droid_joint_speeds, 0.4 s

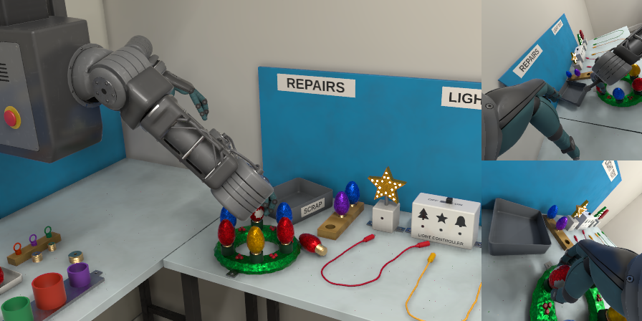R joints 13 45 -44 114 5 -100 105, 435 -300 897, 1 0 -100, 50 -86 0, 41, tips 15 15 124, 24 71 126, 6 71 126, -10 40 66. L joints 51 20 -56 114 47 -82 20, 456 -61 1126, 0 -3 -100, -61 79 -2, 96, tips 15 12 123, 21 -106 124, 4 -106 125, -13 -107 122. Torso joints 477. Camera -809 -1073 1610, 78 51 -36, 53 -85 -6

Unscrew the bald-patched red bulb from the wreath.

[-0.02, 0.11, -0.03, 0.06, 0.01, 0.18, -0.15, 0.78, 0.008, 0.093, -0.030, -0.005, -0.043, -0.015, 0.000, -0.041, -0.017, 0.000, 0.000, -0.013, 0.00, 0.00, 0.00, 0.00, 0.00, 0.00, 0.00, 0.00, 0.000, 0.000, 0.000, 0.000, 0.000, 0.000, 0.000, 0.000, 0.000, 0.000, 0.000, 0.000, 0.000]
